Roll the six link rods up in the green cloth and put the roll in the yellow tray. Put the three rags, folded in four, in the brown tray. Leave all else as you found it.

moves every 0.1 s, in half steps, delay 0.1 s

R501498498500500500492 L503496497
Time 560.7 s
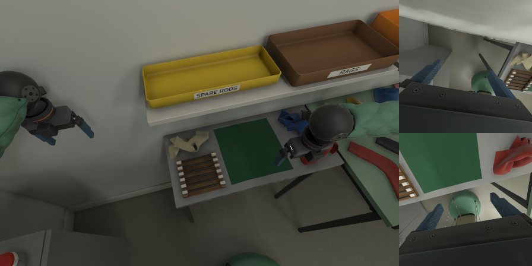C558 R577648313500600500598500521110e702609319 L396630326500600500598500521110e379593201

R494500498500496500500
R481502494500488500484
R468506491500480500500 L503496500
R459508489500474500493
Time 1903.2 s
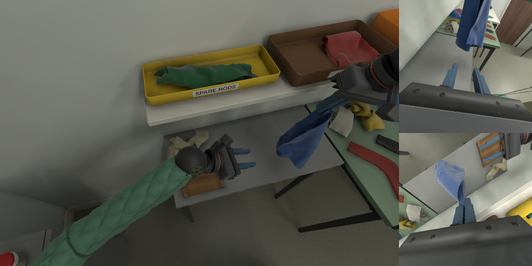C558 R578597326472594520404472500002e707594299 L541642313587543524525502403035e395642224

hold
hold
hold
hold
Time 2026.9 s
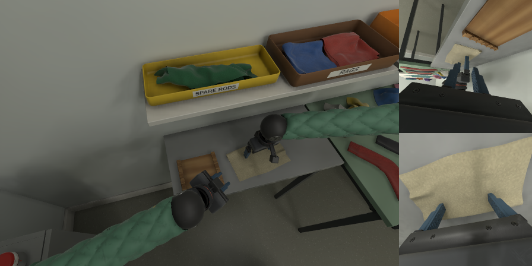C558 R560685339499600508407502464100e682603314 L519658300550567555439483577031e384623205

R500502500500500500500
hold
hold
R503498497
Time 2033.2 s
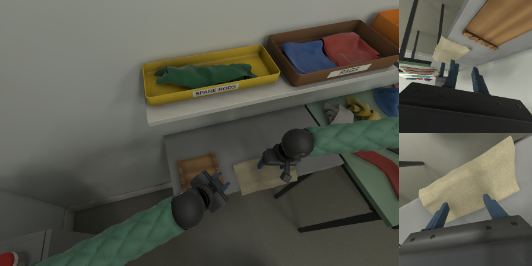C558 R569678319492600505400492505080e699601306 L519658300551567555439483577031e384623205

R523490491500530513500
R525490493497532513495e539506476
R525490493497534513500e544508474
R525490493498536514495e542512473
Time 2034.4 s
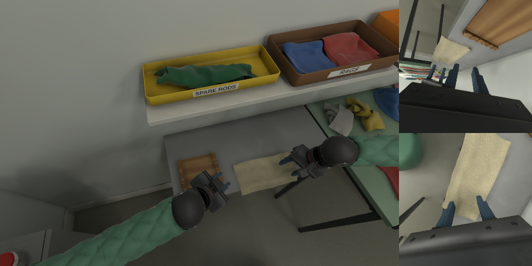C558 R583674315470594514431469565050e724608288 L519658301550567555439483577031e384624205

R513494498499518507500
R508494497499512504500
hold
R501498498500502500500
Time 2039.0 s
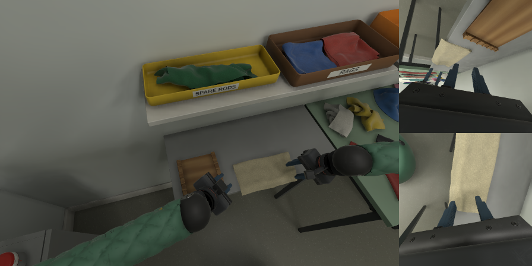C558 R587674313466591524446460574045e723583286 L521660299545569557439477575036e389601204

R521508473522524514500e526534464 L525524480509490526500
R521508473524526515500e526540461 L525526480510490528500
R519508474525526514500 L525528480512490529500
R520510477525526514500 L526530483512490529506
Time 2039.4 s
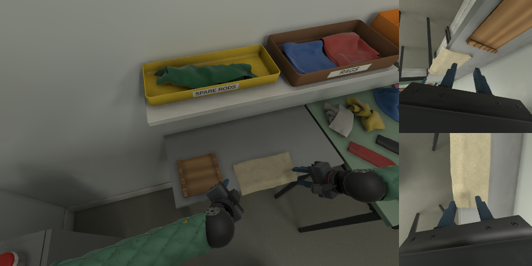C558 R591677307464581547466442574045e731593276 L527667295525571566440458568039e397613213

R516506485524522512500 L526526485510490528500
R512508489522520511500 L523524488512492526500
R507510495522516508500 L521524491513492525500
R506514500523514507500 L520526496516494524500
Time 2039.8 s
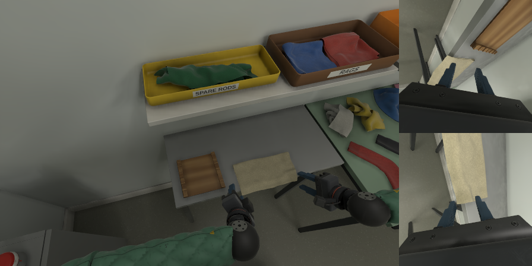C558 R594679305466569564482429568045e732602270 L532673293508568573445442560045e407624222

R506516502523514507500 L520526499516494524500
R506518500522512506500 L520526499516494524500
R504518501522512506500 L520524499517496523500
R506518502522512506500e484534500 L518524497517496523500
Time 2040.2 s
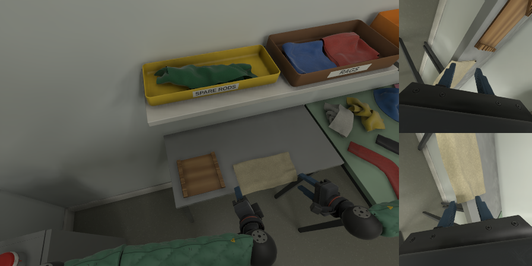C558 R596683306469557576491418557045e731610268 L536678293494559580455427551045e417633229

R504518501520510504500 L515522497517496520500
R504514501516508503500 L515520497514496517500
R503514500513506503500 L514516499511498515500
R501508498511504502500 L508510499509498511500
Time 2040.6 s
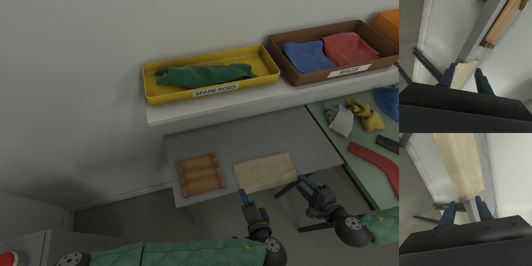C558 R597687307473546584497412547045e729616267 L540683293485549586464417542045e424639233

L504504498506498505500
R498498499503502500500 L500502497503500503500
hold
L498498499500500500500
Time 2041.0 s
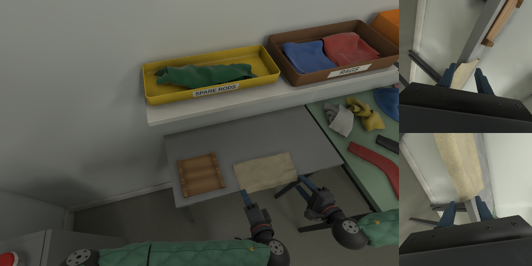C558 R597687307474543586498410544045e728618267 L540684293483546587466414539045e426640233

R498498499500500500503
R499500502 L499502502
R496504507500500500504 L498506506
R495504512 L498508509
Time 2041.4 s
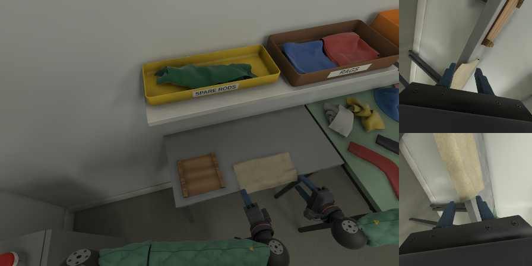C558 R597688308474543586498410545052e727618267 L540685294483547587466414539045e426640233

R495504515 L496506510
R495502515 L495504512
R495500515 L495502515
R494498516 L494500516
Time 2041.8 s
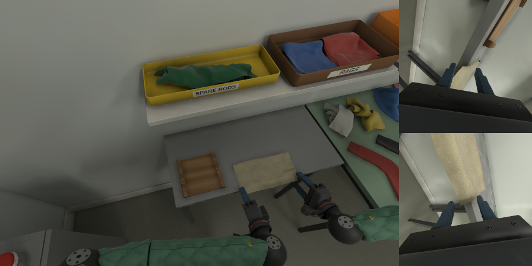C558 R596689311474543586498410545052e727618268 L540686297483547587466414539045e426640234

R494498519 L496500517
R495498515 L495498515
R498496509500500500494 L496498510500500500495
R499492502 L497496503
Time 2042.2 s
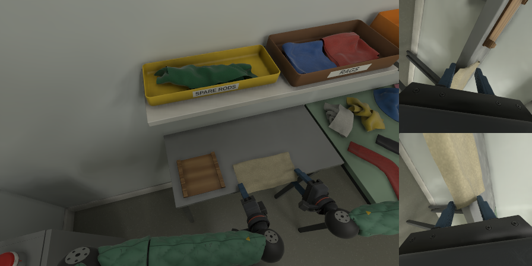C558 R595689314474544586498411545047e726618269 L539687300483547587466414539045e426639235

R498488496500500500493 L500492497500500500490
R498484493 L501490496
R499482492501500498490 L501490496500500500494
R499484492501500498491e499492507
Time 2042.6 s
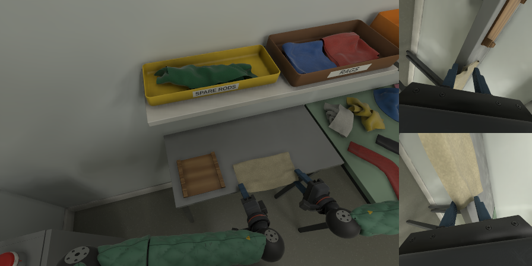C558 R595687314474544586498411545031e726617269 L539686300483547587466415540029e426639235

R499488492500500500492 L501494496500500500493
R499490492 L502496494
R499492492
R500494494
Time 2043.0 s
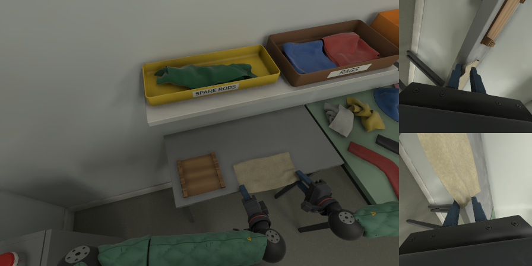C558 R595685312474544586498411545022e727616269 L540685299483547587467415540022e426639235

hold
hold
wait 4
R497496497
hold
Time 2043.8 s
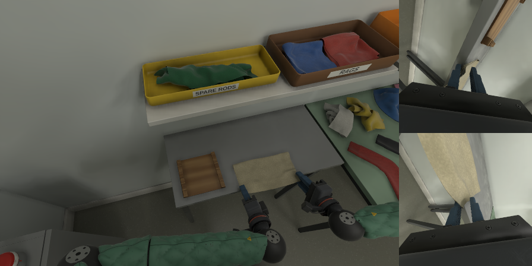C558 R595685312474544586498411545022e727616269 L540685299483547587467415540022e426639235

hold
hold
R500498497500500500494 L500498497501500498494
R498500496500500500488 L501500496501500498488
R500502494 L502502494500500500500
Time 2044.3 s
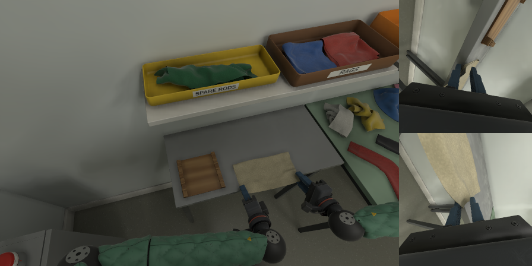C558 R595685312474544586498411545018e727616269 L540685299483547587466415539012e426639235

R500502494500500500490 L502502494500500500496
R500502494
R498500496501500498495 L501500496500500500495
R498500496 L501500496
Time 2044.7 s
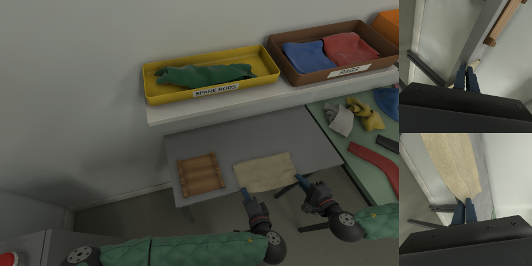C558 R595686311474544586498411545002e727617269 L540686299483547587466415539002e427640235

R498502496500500500500
L500502497
hold
hold
R498488499494500498500 L498492499496500499500
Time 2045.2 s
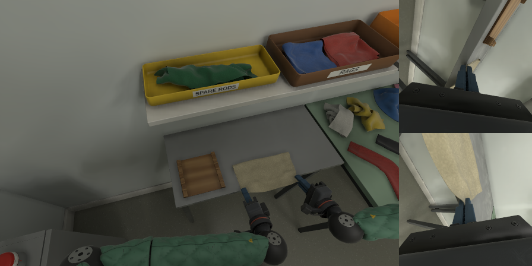C558 R595686311474543586498410544002e726617269 L541686298483546587466414539002e427640235

R499476502490498496500 L499480502491500495500
R497464503485498495500 L497466503488500492500
R496460505484498497500 L498460506488500492500
R495458506483498496500e504460520 L496458507487500494500
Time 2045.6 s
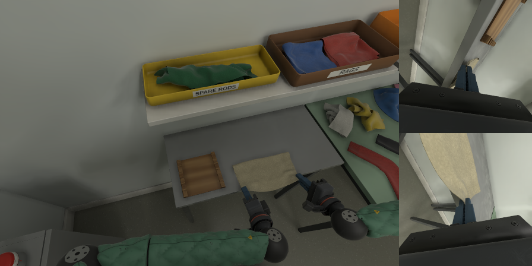C558 R595683312474549583496413550002e728614269 L541683299484551585464417543002e426638236

R496460507483498496500 L495458509485500495500
R497460513483498496500 L494460513485500495500e491458529
R495464515483498496500 L496464517485500495500e490442542
R494464522484498494500 L495464524485502495500e490438539
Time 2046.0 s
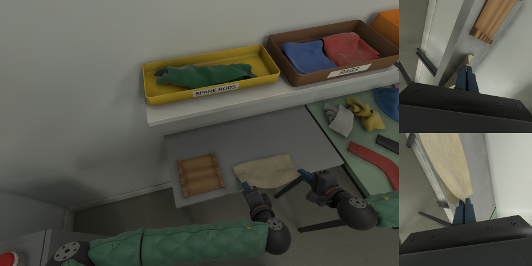C558 R594674314474560575493421561002e729605273 L540674302487561578460424552002e423629241

R492466525485498495500 L492466528484502497500e488436535
R492468528485498495500 L491470529484502497500e490432536
R491470529484500497500 L491470529483502496500e491440529
R492474530484500497500 L491474529483502496500e493458518
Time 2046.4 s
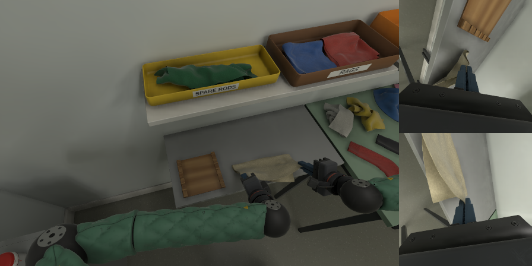C558 R593668320475569568489428569002e728598277 L539667308489569572460431560002e421616248

R492476530484498497500 L492476530484502494500e494466513
R491478532485498495500 L492478533485502495500e494452522
R490480533485498495500 L491480535485502495500e498440527
R490484533485498495500 L491484535487502497500e499448523
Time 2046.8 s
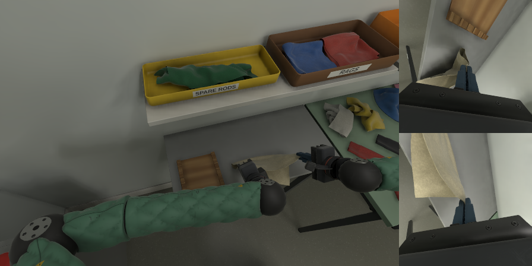C558 R592664326476576561488436575002e727594280 L537664314492576564458439567002e420609250

R491488535487498497500 L491488535487500497500
R491494535489498498500 L491494535490500496500
R491496537490500496500 L490496536490502496500e503468515
R490498536490500496500 L490500536491502498500e503450524
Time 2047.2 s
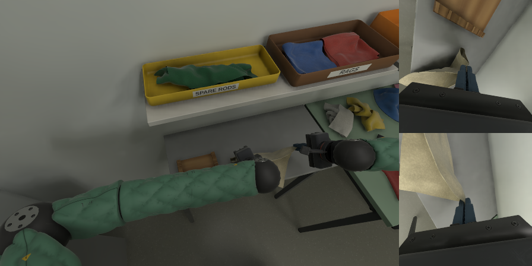C558 R590662335478582552485444582002e723590285 L535662323495582556457447573002e419599255

R490498536491500498500 L490496536491502498500e507458522
R494498529494498498500 L492498528491500498500e505480512
R496498517494498498500 L494498519494500498500
R496500505 L498500506
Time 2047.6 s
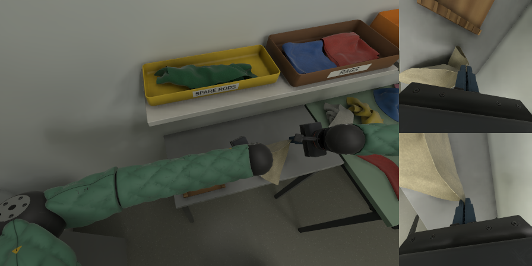C558 R589662342479586547483449584002e720588288 L534662330496586551457452577002e420593257

R498504493 L499504492498500499500
R502508486498500499500 L502510483
R504512480 L503514479497500500500
R504518474 L504518477
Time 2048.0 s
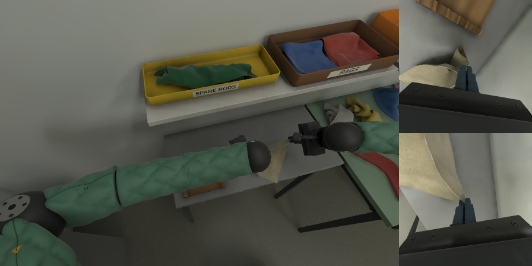C558 R588664341479586546483451585002e720589288 L534664329497586550457453577002e420594257

R504520471 L504518474
R504522471497500500500 L504520471
R505520473 L504522471
R506524471502500501500 L505526470503500500500
